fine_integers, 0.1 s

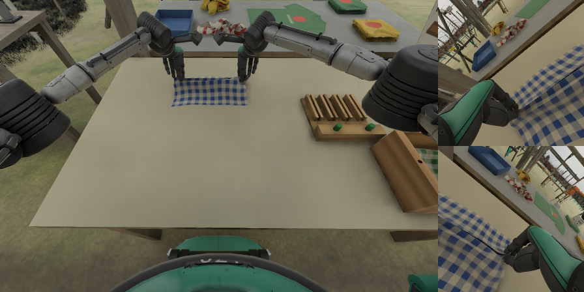R 715 -87 67, 1 0 -100, 100 0 1, 0, tips 15 38 125, 22 51 126, 5 51 125, -13 47 122, -28 49 109. L 711 145 66, -1 0 -100, -100 0 1, 0, tips 15 -36 125, 23 -49 125, 5 -49 126, -12 -48 122, -28 -49 109. Base. Head 0 49. Camera 136 0 451, 55 0 -83, 0 -100 0
71465,-8688,6667,22114,22208,34,0,1458,3799,12481,2242,5053,12578,465,5100,12519,-1257,4686,12160,-2799,4919,10935,71148,14507,6584,22140,-22245,-105,0,1465,-3617,12543,2259,-4858,12501,482,-4940,12571,-1243,-4751,12208,-2807,-4867,10900,0,0,0,-7,8486

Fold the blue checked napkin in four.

71395,-8686,9117,22112,22224,28,0,1737,5799,11736,2013,3894,12111,482,4583,12235,-1256,4756,12158,-2789,4915,10935,71076,14510,9034,22130,-22247,-129,0,1680,-5924,11676,2039,-4002,12122,444,-4424,12293,-1243,-4742,12207,-2783,-4904,10920,1,2,1,-12,8485
